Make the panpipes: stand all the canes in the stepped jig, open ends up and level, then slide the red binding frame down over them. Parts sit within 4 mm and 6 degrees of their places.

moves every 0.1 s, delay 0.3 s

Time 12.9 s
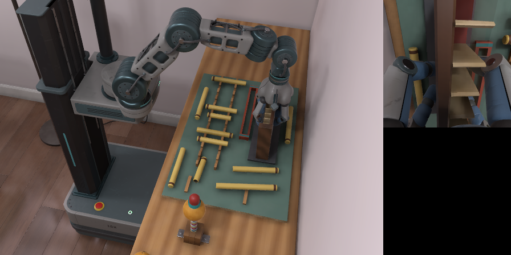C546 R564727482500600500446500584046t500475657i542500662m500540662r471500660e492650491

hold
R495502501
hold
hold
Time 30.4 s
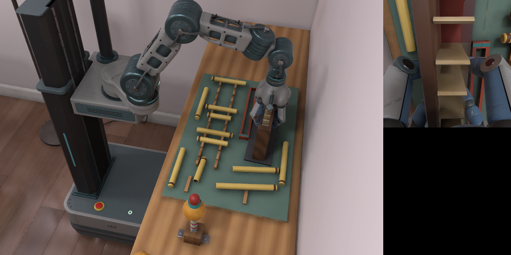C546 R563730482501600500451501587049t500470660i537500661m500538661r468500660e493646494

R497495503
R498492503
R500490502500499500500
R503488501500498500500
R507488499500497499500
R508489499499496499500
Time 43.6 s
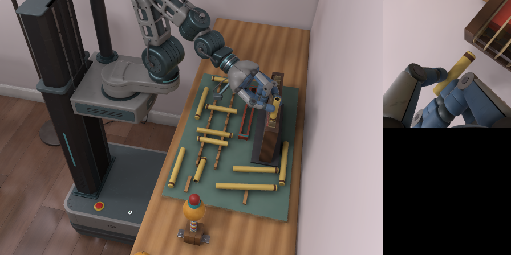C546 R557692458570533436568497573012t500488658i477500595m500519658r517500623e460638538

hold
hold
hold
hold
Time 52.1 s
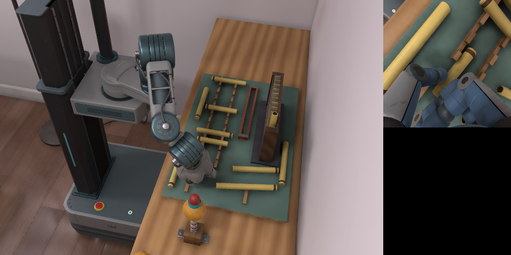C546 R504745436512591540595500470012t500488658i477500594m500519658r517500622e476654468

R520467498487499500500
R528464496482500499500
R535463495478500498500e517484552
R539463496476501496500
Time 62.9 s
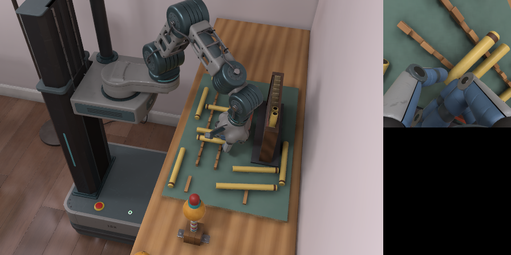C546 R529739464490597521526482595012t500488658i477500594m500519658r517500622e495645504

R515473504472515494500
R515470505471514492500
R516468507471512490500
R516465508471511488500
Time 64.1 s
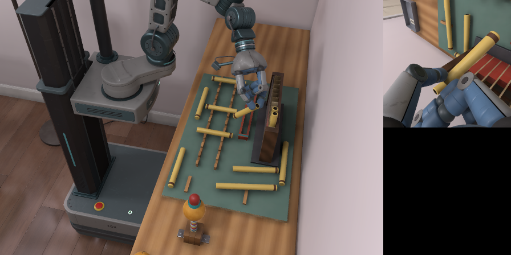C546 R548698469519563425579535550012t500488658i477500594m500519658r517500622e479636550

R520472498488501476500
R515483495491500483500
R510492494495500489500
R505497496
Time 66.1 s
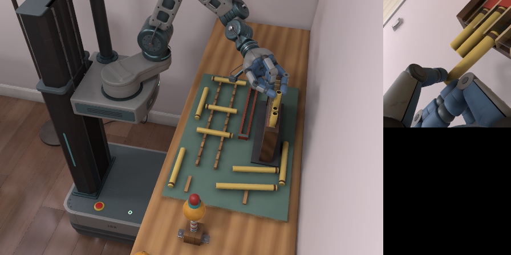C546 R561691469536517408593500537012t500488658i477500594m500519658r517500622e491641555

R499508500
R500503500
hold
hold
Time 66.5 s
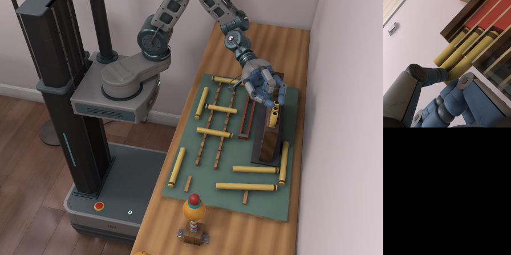C546 R561701469536517408593501537012t500488658i477500594m500519658r517500622e498645554

Rt500488499m500508499
Rt500489498
Rt500489498
Rt500495500m500506501
Rt500501501m500502501
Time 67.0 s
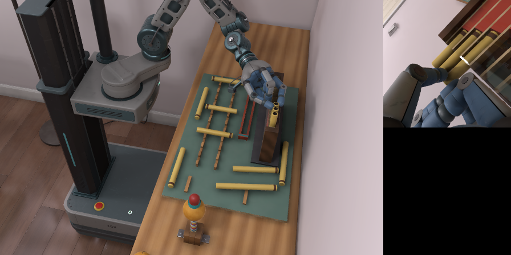C546 R561701469536517408593501537018t500484657i477500594m500521657r517500622e499645554

Rm500500501
Rt500504501
hold
hold
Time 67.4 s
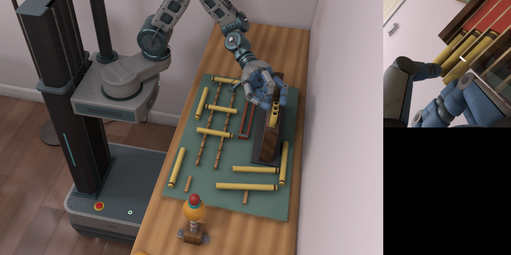C546 R561701469536517408593501537032t500476657i477500594m500527657r517500622e499645554

hold
hold
hold
hold
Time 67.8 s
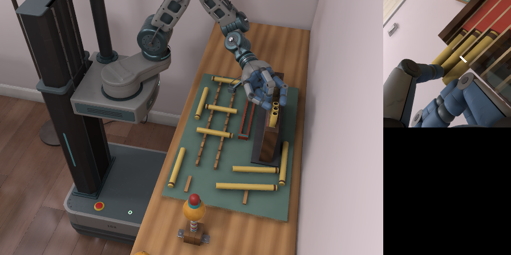C546 R561701469536517408593501537028t500480658i477500594m500527658r517500622e499645554

hold
hold
hold
hold
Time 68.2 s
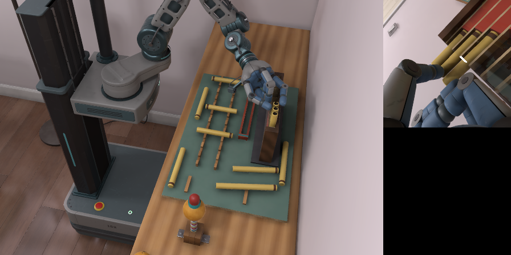C546 R561701469536517408593501537028t500480658i477500594m500527658r517500622e499645554

hold
R499495501500500499500
R497491505
R494489515501500504500
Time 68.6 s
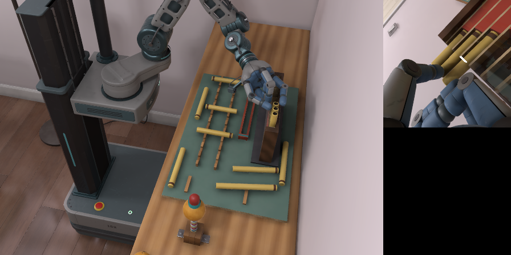C546 R561701469536517408593501537028t500480658i477500594m500527658r517500622e499645554

R491491524503501509500
R484497529508502515500
R477504528512503520500
R476511524516502523500
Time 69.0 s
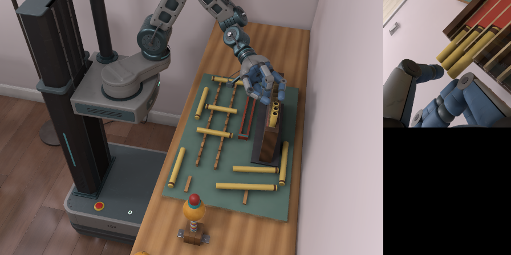C546 R560698474536519409593503537028t500480658i477500594m500527658r517500622e495643556

R477518520520501524500
R481523516522500525500
R486527514523497524500
R491529514525495523500
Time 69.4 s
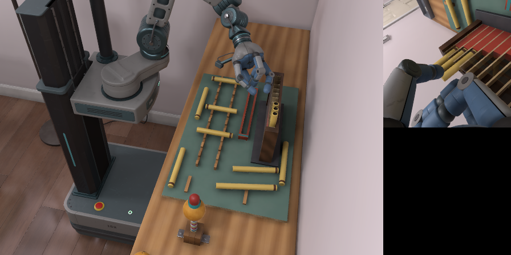C546 R550701485524544414590523537028t500480658i477500594m500527658r517500622e483639561

R493529513526493522500
R494529512527491520500
R495528512527489519500
R496526512527487519500e520504479
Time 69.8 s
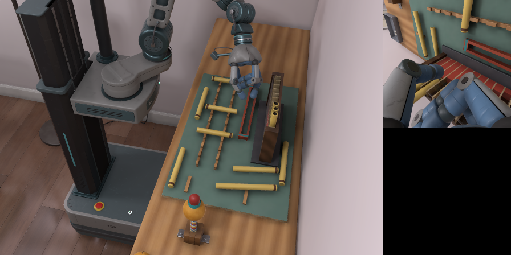C546 R544713492507575435577537552028t500480658i477500594m500527658r517500622e481637557

R496525512527486518500
R496523511527485516500
R495521509527484515500
R496518507525484513500
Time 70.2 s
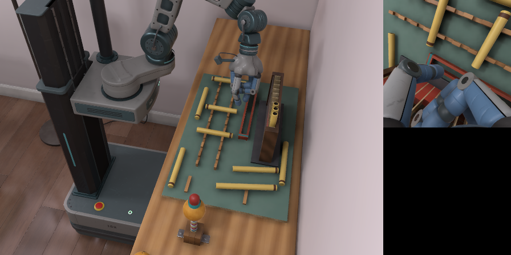C546 R541726499489595471553530579028t500480658i477500594m500527658r517500622e490639547

R497515506522486510500
R497511504516490506500
R498507501510494503500
R499503500505497501500
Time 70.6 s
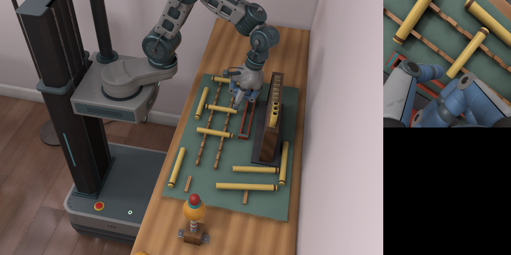C546 R539734504473596500529508595028t500480658i477500594m500527658r517500622e499642536

hold
R500501500500500500500
hold
R500500500
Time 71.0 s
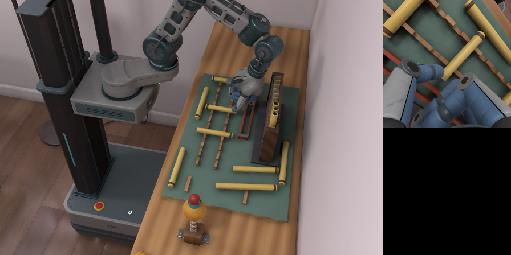C546 R538736505470595507523500597028t500480658i477500594m500527658r517500622e501644532

R500503499
R500509499
R500514500
R500514500
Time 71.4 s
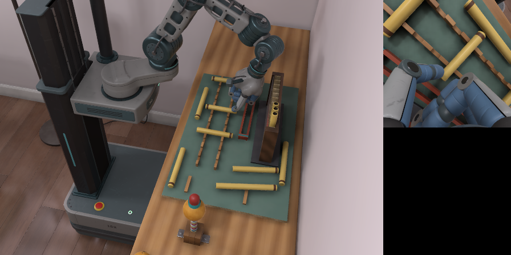C546 R538736505470595507523500597028t500480658i477500594m500527658r517500622e502644532

R500512500
R500511500
R500508500
hold
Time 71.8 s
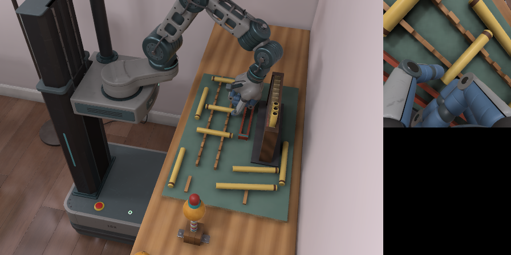C546 R538742504470595507523500597028t500480658i477500594m500527658r517500622e504645531

hold
hold
Rt500508500m500491500
hold
hold
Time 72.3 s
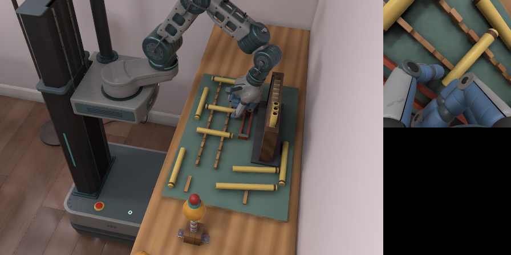C546 R538744504470595507523500597028t500480658i477500594m500527658r517500622e504646531

hold
Rt500504499m500495499
Rt500505498m500493498
Rt500507498m500491497
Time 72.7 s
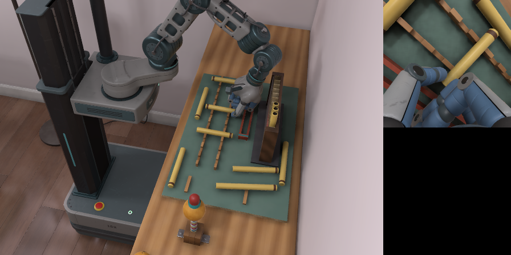C546 R538744504470595507523500597015t500487658i477500594m500520658r517500622e504645531

Rt500507497m500489495
Rt500508496m500488494
hold
hold
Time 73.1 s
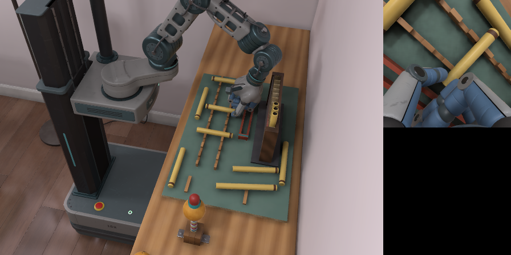C546 R538744504470595507523500597013t500488658i477500594m500520659r517500622e504645531

R500495500
R500489500
R497481497495505499500
R495476493489511497500
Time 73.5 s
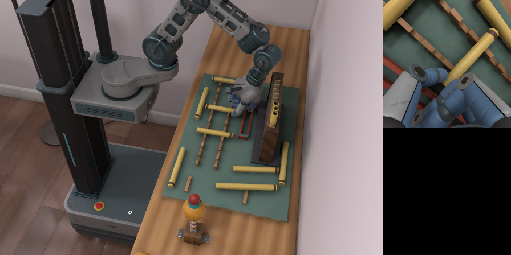C546 R538744504470595507523500597013t500488658i477500594m500520659r517500622e504645531

R498471489483516493500
R504468484478519489500
R509465482475520486500
R513463482474519484500e482495527
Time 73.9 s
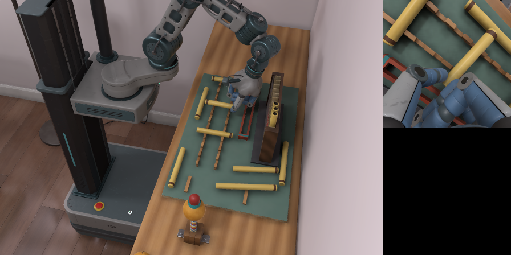C546 R537735502474597500533509594013t500488658i477500594m500520659r517500622e500643534

R515461481474517483500
R516459481473516482500
R516457482473515481500
R516455483474514480500
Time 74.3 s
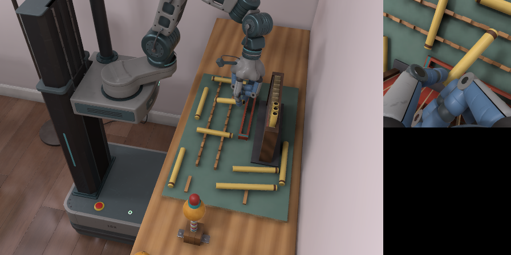C546 R543718493494594467565529571012t500488658i477500594m500520658r517500622e489639546

R515453484474513480500
R516452484474512479500
R518452485474511478500
R519454486474509478500
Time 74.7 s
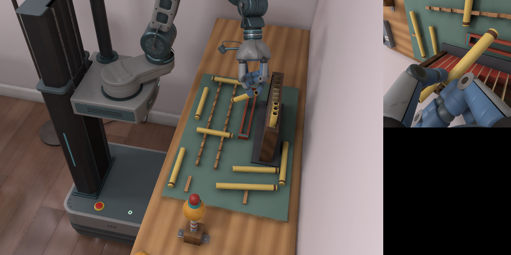C546 R549702485507579439583529547012t500488658i477500594m500520658r517500622e486638552

R521460487477507480500
R521467489480505482500
R518478491485502486500
R512488493491501491500
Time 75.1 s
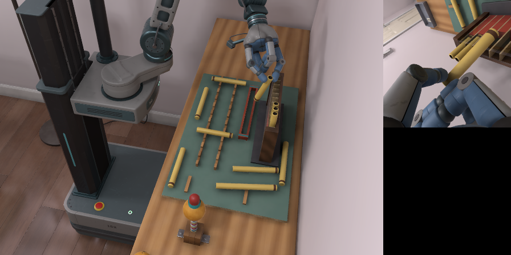C546 R557679478516545412596511524012t500488658i477500594m500520658r517500622e488639556

R506495496495500496500
hold
hold
R500500500500500500500
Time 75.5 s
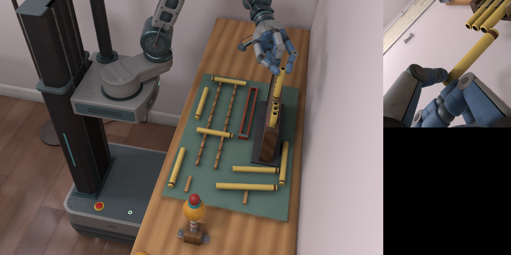C546 R563672475519530407598501520012t500488658i477500594m500520658r517500622e492641557

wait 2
R499507500
R499515499501500500500
R500523499
R500527500
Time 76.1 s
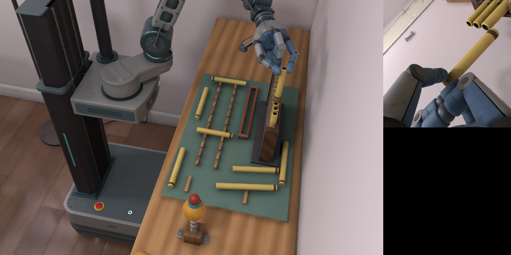C546 R563672475520529406598501521012t500488658i477500594m500520658r517500622e493641557

R500524500
R500519500
R500519500
R500523501
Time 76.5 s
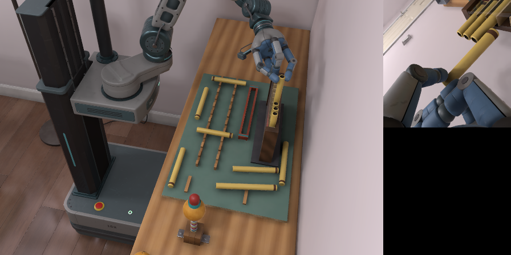C546 R563681475520529406598501521012t500488658i477500594m500520658r517500622e494642557

R500529501
R500532500
R500528499
R500519500e507508503
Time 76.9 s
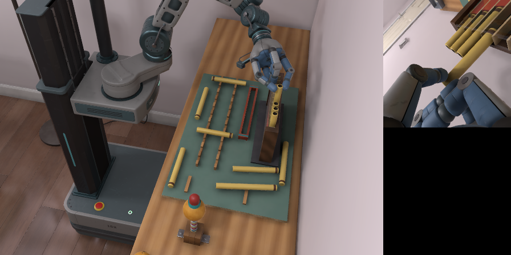C546 R563691475520529406598500521012t500488658i477500594m500520658r517500622e498644557

R499509500
hold
hold
hold
